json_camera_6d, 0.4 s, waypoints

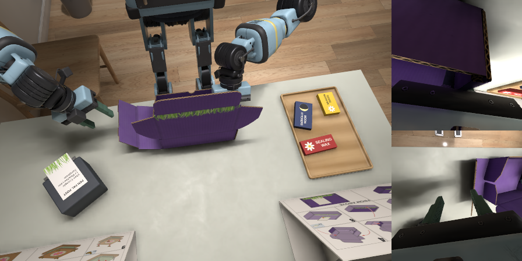R -281 -35 773, 38 31 87, 86 -46 -22, 60. L 114 -32 851, 7 85 51, 99 -13 7, 10. Base. Camera 784, -2 -42 -91
{"right": {"position": [-0.281, -0.035, 0.773], "rotation": [-0.334, -0.831, 0.445, 0.861, -0.461, -0.215], "gripper": 0.060}, "left": {"position": [0.114, -0.032, 0.851], "rotation": [-0.121, -0.503, 0.855, 0.990, -0.126, 0.066], "gripper": 0.010}, "base": [0.000, 0.000, 0.000]}

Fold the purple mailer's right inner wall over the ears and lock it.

{"right": {"position": [-0.260, -0.018, 0.809], "rotation": [-0.148, -0.900, 0.410, 0.856, -0.325, -0.402], "gripper": 0.060}, "left": {"position": [0.117, -0.026, 0.859], "rotation": [-0.113, -0.488, 0.865, 0.991, -0.122, 0.061], "gripper": 0.009}, "base": [0.000, 0.000, 0.000]}
